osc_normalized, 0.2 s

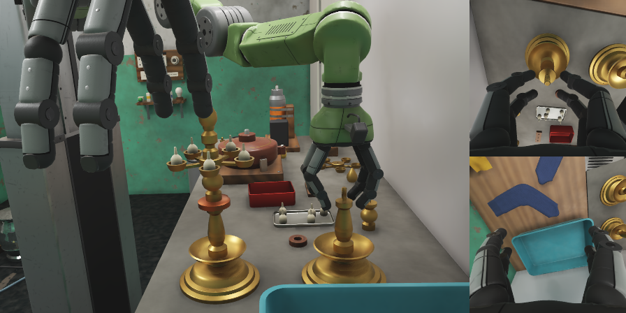R 385 -513 342, 0 0 -100, 0 100 0, 126, tips 18 -74 147, 18 74 147, -18 74 147, -18 -74 147. L 492 -109 137, 0 0 -100, -94 -35 1, 39, tips 19 27 147, 18 -28 147, -18 -25 146, -18 25 146. Base. Camera 540 -766 391, -31 91 -27, 95 31 -6

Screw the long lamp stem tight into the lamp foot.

[0.000, 0.000, 0.000, 0.000, 0.000, 0.000, -1.00, 0.000, 0.000, 0.000, 0.000, 0.000, 0.000, 0.000, 0.000, 0.000, 0.000, 0.000, 0.000, -0.005, -0.012, 0.000, 0.002, 0.002, 0.167, 0.39, 0.000, 0.000, 0.000, 0.000, 0.000, 0.000, 0.000, 0.000, 0.000, 0.000, 0.000, 0.000, 0.000, 0.000, 0.000]
